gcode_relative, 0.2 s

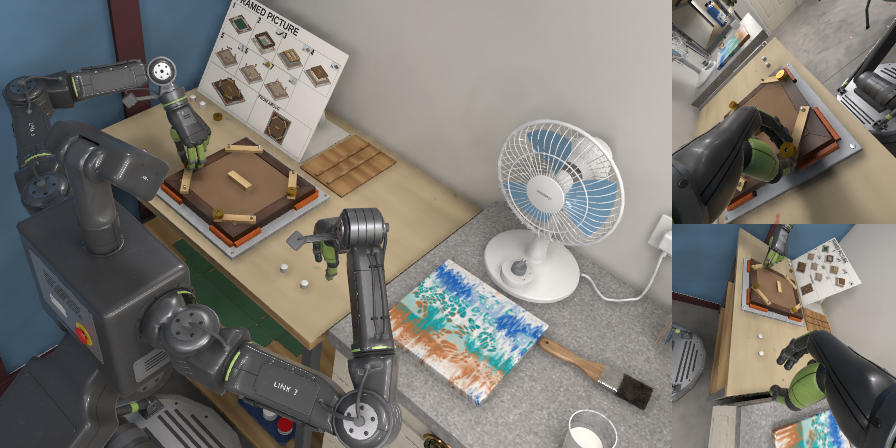R 332 -237 196, 0 -1 -100, 49 87 0, 31, tips 15 24 124, 23 70 125, 6 70 125, -10 41 66, -21 39 59. L 409 297 62, 0 0 -100, 2 100 0, 18, tips 15 -31 124, 24 -63 125, 6 -63 125, -9 -41 57, -21 -40 52. Base. Camera -358 -825 1191, 55 46 -70, 70 -71 8

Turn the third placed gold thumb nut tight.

T1 G91 G1 X0.4 Y-0.2 Z-0.2
T2 G91 G1 X0.7 Y0.5 Z-0.1 A-0.1 B0.0 C-23.2 S3.1
T2 M100 (thumb) -0.1 2.9 1.1
T2 M100 (middle) 0.0 -0.9 0.4
T2 M100 (ring) -1.0 -0.8 -0.4
T2 M100 (little) -0.3 -0.8 -1.0
